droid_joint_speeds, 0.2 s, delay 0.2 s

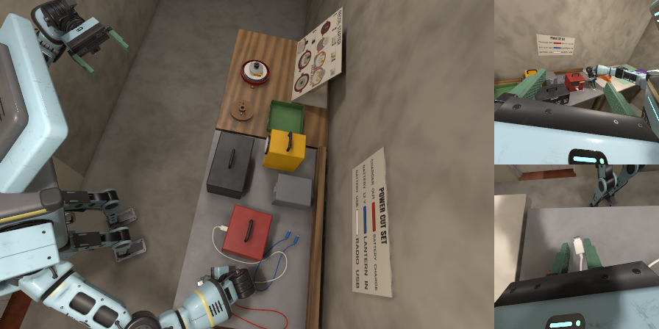R joints 81 60 -70 65 -85 110 -155, 404 -492 833, -56 22 -80, 35 94 1, 28. L joints 71 60 -6 131 -69 52 -8, 404 184 1291, 40 -91 -8, -92 -40 -6, 110. Torso joints 436. Base. Camera 459 -467 1912, 26 30 -92, 90 -43 11

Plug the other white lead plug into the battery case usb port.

[-0.03, -0.06, -0.02, -0.09, -0.04, -0.05, -0.07, 0.75, -0.01, 0.00, 0.01, 0.00, 0.01, 0.00, -0.01, 0.00, 0.000, 0.000, 0.000, 0.00]
